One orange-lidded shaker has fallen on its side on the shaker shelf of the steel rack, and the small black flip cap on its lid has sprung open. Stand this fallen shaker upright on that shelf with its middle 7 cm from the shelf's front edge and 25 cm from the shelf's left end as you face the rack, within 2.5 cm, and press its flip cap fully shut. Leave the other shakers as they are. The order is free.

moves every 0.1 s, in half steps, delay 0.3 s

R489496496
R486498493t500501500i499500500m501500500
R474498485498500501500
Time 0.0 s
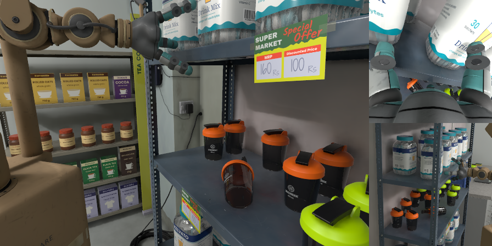C513 R498481392594507534534500406133t500420620i569540620m430540620e359428341

R453502473490500502500t500502500i499499500m501499500
R442514462481498506500t500504501i495497502m505497502
R452528464472496510500t500501500i499499500m501499500
R471538473466496513500t500502501i497499501m503499501
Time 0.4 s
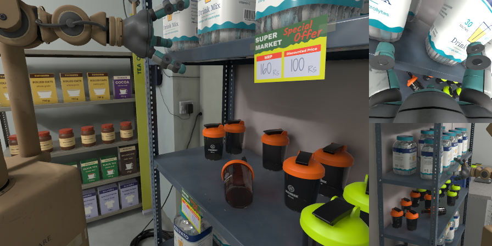C513 R493481389594508534534499406133t500421620i569540620m431540620e354430340

R487546480464496513500t500506502i492495503m508495503
R491548480465498515500t500502499i499500499m501500499
R492542482469498514500t500502501i498499501m502499501
R492534486474498511500t500507502i490494502m510494502
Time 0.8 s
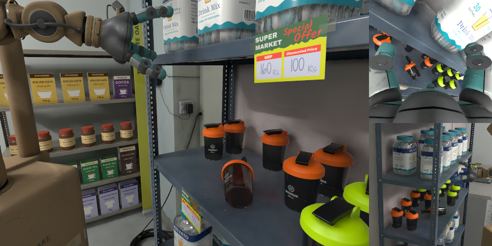C513 R484487383592522533537482409132t500423620i566538621m434538621e339438337

R496520491484498507500t500499499i502501498m498501498
R498508496493500503500t500503500i496498501m504498501
Rt500508501i490494502m510494502
R500500500t500498499i503502499m497502499
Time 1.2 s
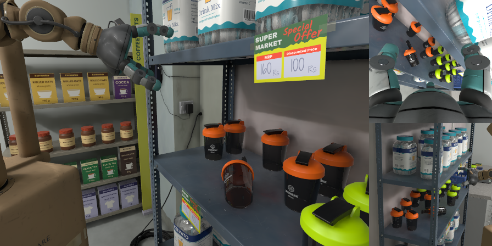C513 R483496380589536528540467415119t500429622i560534623m440534623e338438338

Rt500495498i506504497m494504497
R500504500
R500512500e500514500
R500526500e499530498
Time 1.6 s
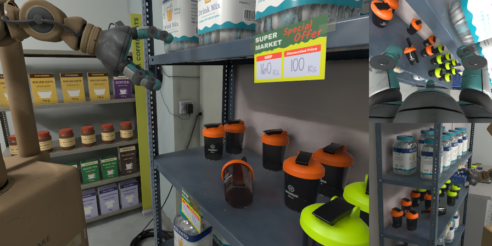C513 R483496379589537528541466415113t500431622i557533623m443533623e338438338

R500540500e499542498
R500548500e504540500
R500552500e507538501
R500546500e504540500
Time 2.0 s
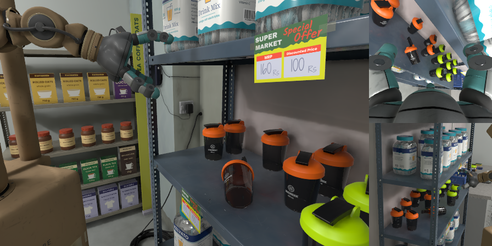C513 R483500379589537528541466415128t500425620i564537620m436537620e339440338

R500544500e500542500
R500542500e500544500
R500542500e500544500
R500542500e500544500
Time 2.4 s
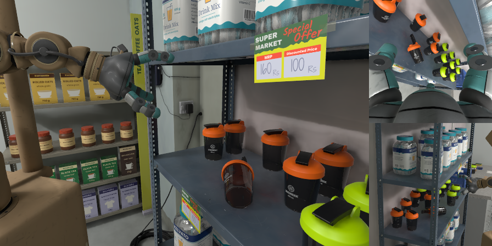C513 R483510379589537528540466415129t500425620i564537620m435537620e340448338

R500542500e500544500
R500544500e500544500
R500544500e500544500
R500544500e500544500
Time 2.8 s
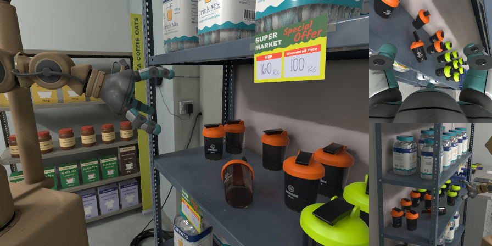C513 R483519380589537528541466415129t500425620i565537620m435537620e340457338

R500542500e500544500
R500538500e495546498
R500528500e488550497
R499514498e490534498
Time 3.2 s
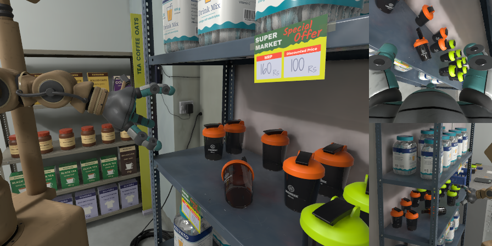C513 R483529380589537528541466415129t500425620i565537620m435537620e340466338

hold
R500500500
hold
hold
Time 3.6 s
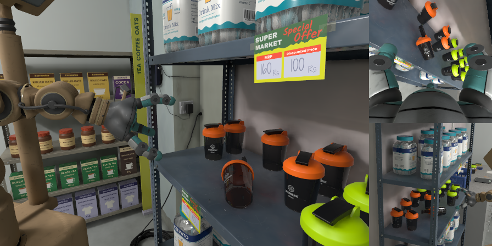C513 R483533379589537528541466415129t500425620i565537620m435537620e338476338

R509506500493500503500
R521512502486498508500
R539524505479496511500
R551534506472494515500
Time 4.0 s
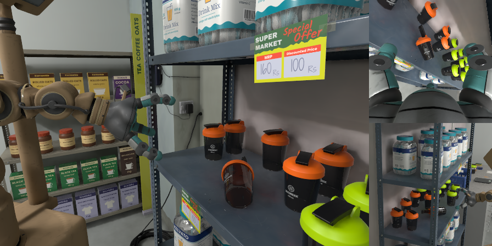C513 R483533379589537528541466415129t500425620i565537620m435537620e338475338

R558540507470494517500
R558540507469494518500
R557534505470494517500
R557530505470496517500
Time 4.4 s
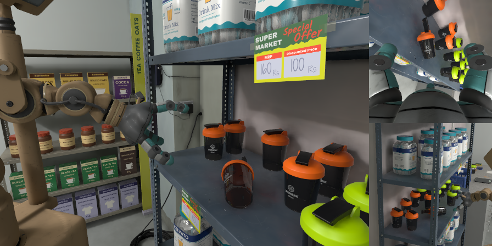C513 R491539380584548523546456423129t500425620i565537620m435537620e351468341

R557530505469496518500
R556536508469496518500
R556542508470494517500
R556544508472494517500
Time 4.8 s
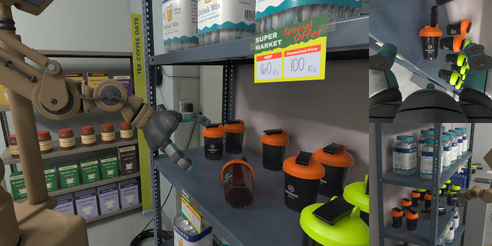C513 R503547382577562514555447436129t500425620i565537620m435537620e371462347

R548534505476496515500
R537520504483498510500
R518506501492498506500
R505502502
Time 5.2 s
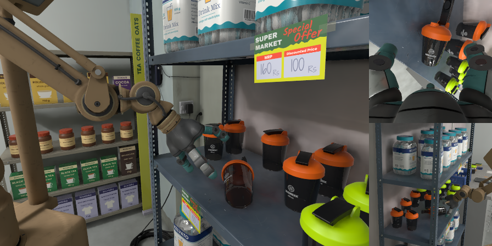C513 R515555383568573503564442450129t500425620i565537620m435537620e391461353

R498500501500500500500
hold
hold
R512504501496498506500
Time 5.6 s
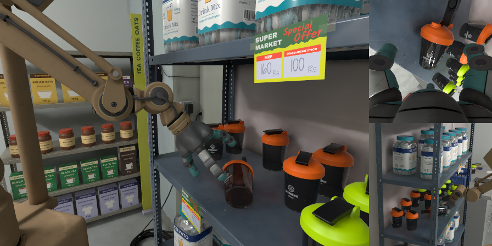C513 R519557384566575499567441454129t500425620i565537620m435537620e398462355

R524508505490496513500
R539512509485496520500
R546514510482494523500
R548514510480494524500
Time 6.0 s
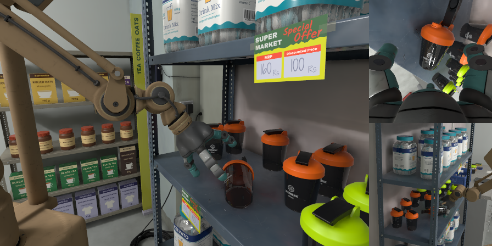C513 R520558384564577498569442456129t500425620i565537620m435537620e399462356

R544514507480494524500
R541518504480492524500
R538522503482492523500
R533528501485494520500
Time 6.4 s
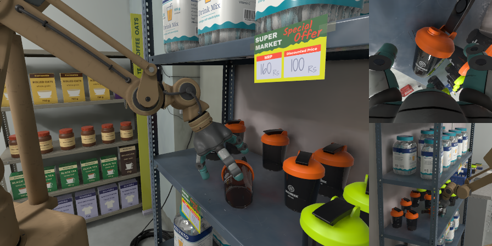C513 R529561386551586490579449466129t500425620i565537620m435537620e411465360

R522528501488496516500
R513524499490496511500
R506516499
R502508499496498502500
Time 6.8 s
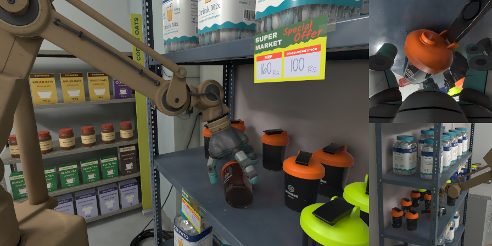C513 R536566386538591481588458476129t500425620i565537620m435537620e424470364

hold
hold
Rt500502500i499499500m501499500
Rt500505500i496498500m504498500
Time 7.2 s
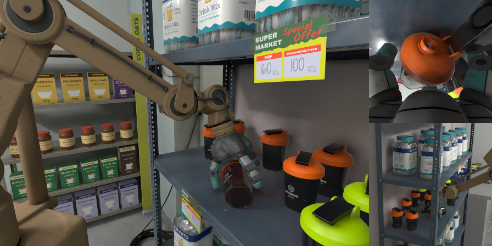C513 R538569386535591478590461479129t500425620i565537620m435537620e429473366

hold
Rt500505500i496498500m504498500
Rt500505500i496498500m504498500
Rt500505500i496498500m504498500
Rt500505500i496498500m504498500
Rt500505500i496498500m504498500
Rt500505500i496498500m504498500
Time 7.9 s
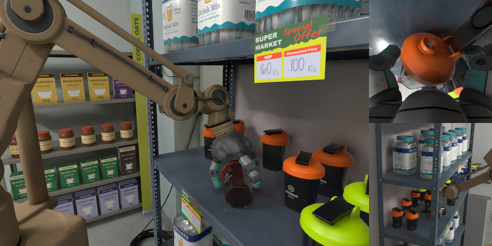C513 R538569386535591478590461479116t500433620i559534620m441534620e429473366

Rt500505500i496498500m504498500
Rt500505500i496498500m504498500
Rt500505500i496498500m504498500
Rt500499500i496498500m504498500
Rt500499500i501500500m504498500
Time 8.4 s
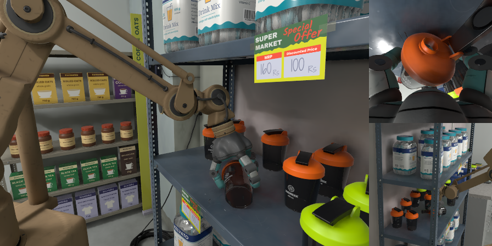C513 R538569386535591478590461479103t500440620i554531620m446531620e429473366

Rm504498500
Rm504498500
Rt500505500i493496500m505497500
Rt500510499i487492499m510494499
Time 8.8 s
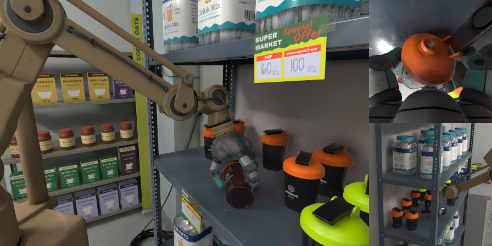C513 R538569386535591478590461479099t500440620i553530620m449529620e429473366

Rt500514499i482489498m515491498
Ri486492499
Rt500516498i486492498m515491497
Rt500515498m514491497
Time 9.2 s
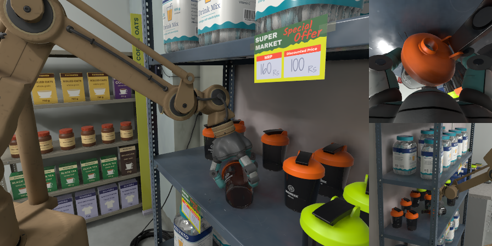C513 R538569386535591478590461479093t500441619i549528619m452527620e429473366

Rm513491497
R498498501503500501500i488492499m513491498
R495490502510500498500i488492499m512491498
R488480507517502495500i488492499m512491498
R481470513526502491500i488491499m511491498
R479464516533502490500t500516499i489491499m509491498
R478464514535504489500i489491499m509491498
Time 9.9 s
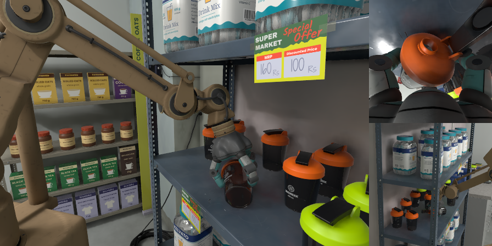C513 R537568386535592480590461479089t500441619i547527619m455526619e428473366

R478468514535504491500i490491499m508491498
R477476517535502491500i490490498m508490498
R477480517536502488500i490490498m508490498
R479484516536504488500i490490498m507490498
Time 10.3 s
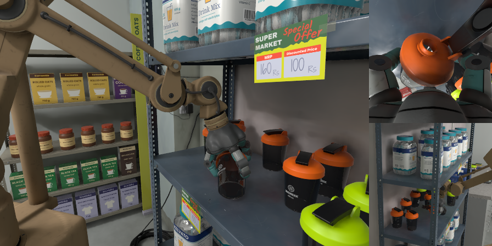C513 R533562389541591498586461468088t500440619i546527619m457525619e419468361

R477488517536504488500i491489499m507489498
R477494517535504489500i491489499m507489498
R477496517535504489500i492489499m507489498
R478496519535504489500i492489499m506489498
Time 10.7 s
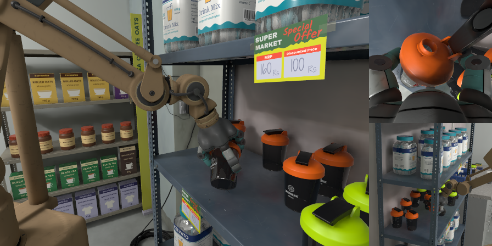C513 R529557393548586520583464457088t500440619i546526619m457525619e411465358

R478498519535504491500i492489499m506489498
R478498519535504491500i492489499m506489498
R475500518536504488500i492489499m506489498
R475500518535504489500i493488499m505488498
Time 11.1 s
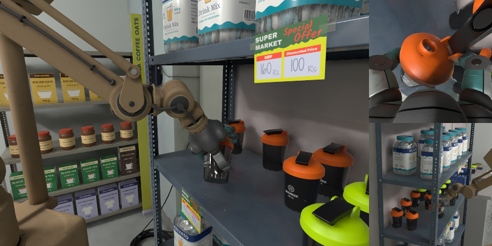C513 R524556397555574538578470446088t500440619i546527619m457525619e406463356

R473500518535504489500i493488499m505488498
R476504519535506489500i493488499m505488498
R474508520535506489500i494488499m505488498
R474514520535504491500i494488499m505488498
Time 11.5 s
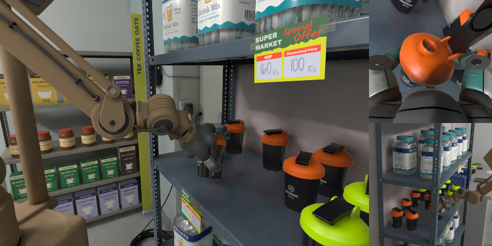C513 R520556401561558553575479437088t500440619i546527619m457525619e405463355

R474518520535504491500i494488499m505488498
R479518516529504492500i494487499m505488498
R483516512522504495500i494487499m505488498
R489510505i494487499m505488498
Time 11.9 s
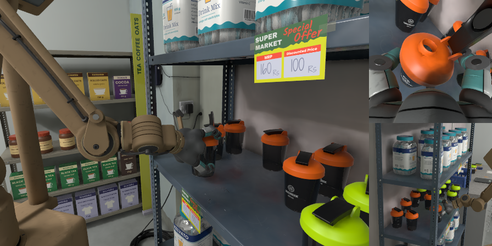C513 R514558405568538563571491430088t500440619i546527619m457525619e411465356

Ri494487499m505488498
R498498501500500500500i494487499m505488498
R500498500i494487499m505488498
R500500500i494487499m505488498
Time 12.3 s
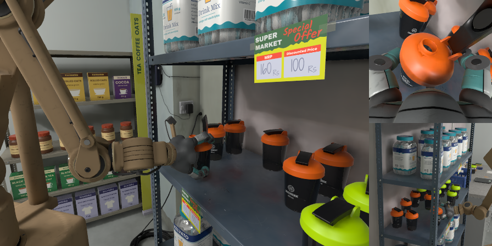C513 R511561408571525566568499427088t500440619i546527619m457525619e420468359

R499506498498500501500i494487499m505488498
R499510498495500504500i494487499m505488498
R499512498493500505500i494487499m505488498
R498512496493500505500t500512500i494494500m505494499
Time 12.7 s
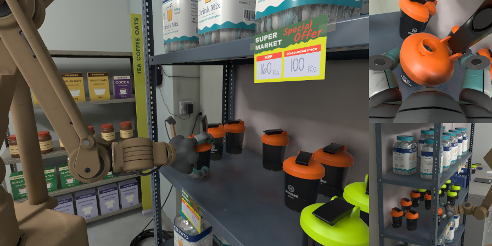C513 R511561408571525566568499427088t500440619i546527619m457525619e420468359

R499508498t500504500i498497500m501497500
Rt500499500i499500500m499500500
Ri500500499
Ri501500500m498501500
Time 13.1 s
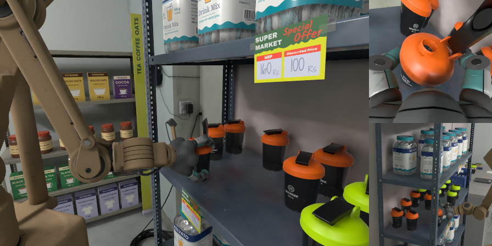C513 R511563407570529565568499427088t500440619i546527619m457525619e421468359

Rt500500501m498501500
Rt500498500i502501500m496502500
Rt500494500i507504500m491505500
Rt500490500i512507500m486508500
Rt500492500i510506500
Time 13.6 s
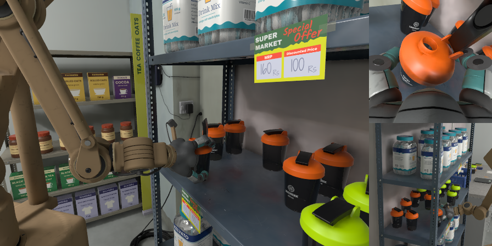C513 R511564407570530565568499427092t500438619i548528619m456525619e421468359

Rt500497500i505503500
Rt500501500
Rt500503500
Rt500503500
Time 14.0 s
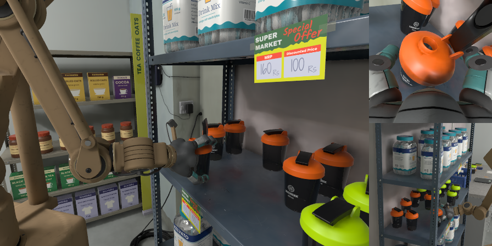C513 R511564407570530565568499427113t500429620i557533620m445532620e421468359

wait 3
R489494485
R476488469497502499500
R461476447495504498500
R457464436489504496500t500499500i501501500m498501500
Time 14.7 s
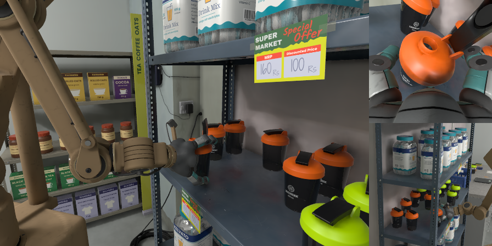C513 R511564407570530565568499427115t500432620i559534620m442534620e421468359

R474446435484504494500t500497500i503502500m497502500
R499434444480504489500t500499500i501501500m499501500
R531426456476504486500t500496500i504502500m497502500
R553426466473506483500t500498500i501501500m499501500
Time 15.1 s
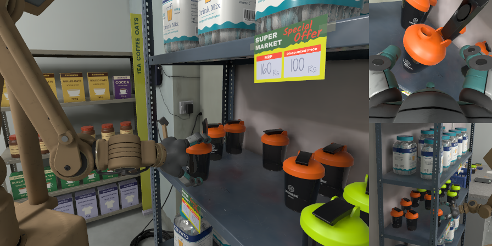C513 R504559398571532562567495426115t500432620i559534620m441534620e409464355

R568432476471506484500t500495500i504502500m496502500
R577436486471506484500t500493500i506503500m494504500
R581440495473504483500t500495501i506504500
R580440504475504483500t500496501i505503500m495503500
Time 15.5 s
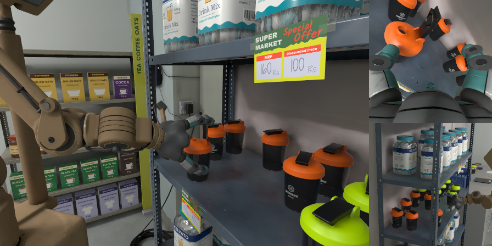C513 R508545388576535555564477427122t500428620i562536620m438536620e389461351

R570442524475502483500t500497500
R555446541478500484500
R536458543485500485500
R518472531492500491500
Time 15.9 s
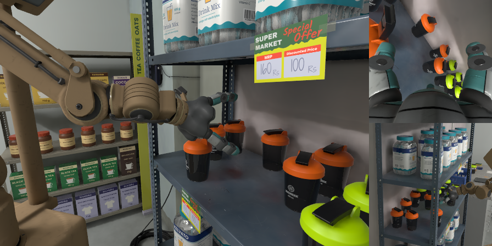C513 R524533386581537545558456432133t500422620i569540619m432539619e389461351

R505486517
hold
hold
hold
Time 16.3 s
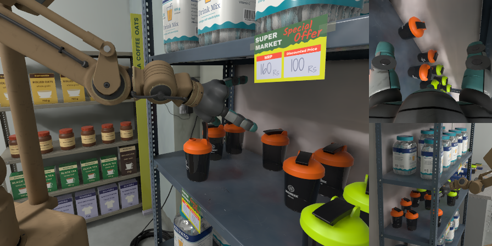C513 R533524394584535541554443438133t500420620i570540620m431540620e392461352

R492498506
R485496511
R475500513
R470504511
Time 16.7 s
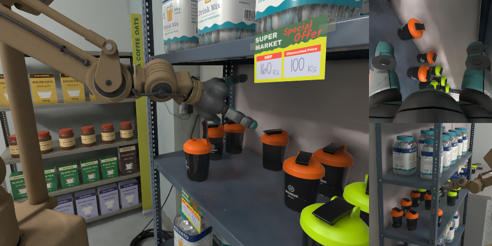C513 R533523394585534541553443438133t500420620i569540620m431540620e392461352

R465506511497500503500
R465508511495498509500
R467510510494498511500
R471516508494500511500
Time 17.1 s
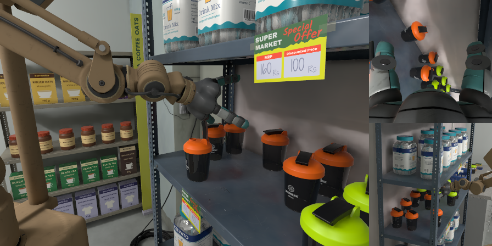C513 R528524397585535541553443438133t500420620i569540620m431540620e389461352

R474520509494500511500
R475526509495500513500
R481530506495500513500
R487530506494500511500
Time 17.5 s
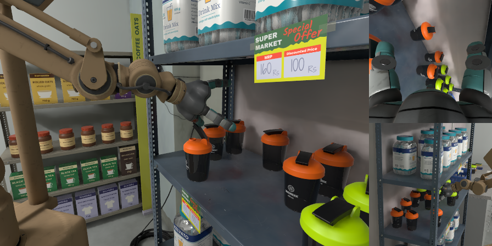C513 R521526399581542539558444441133t500420620i569540620m431540620e383461350

R493528505492500506500
R495526504492500501500
R499520503492500497500
R503516501493500494500
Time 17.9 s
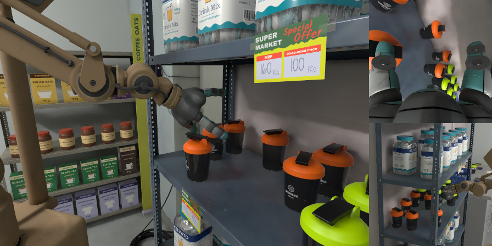C513 R518532401578550538562447443133t500420620i569540620m431540620e383461350

R505516502
Rt500496498
Rt500495497
R509514500t500494497
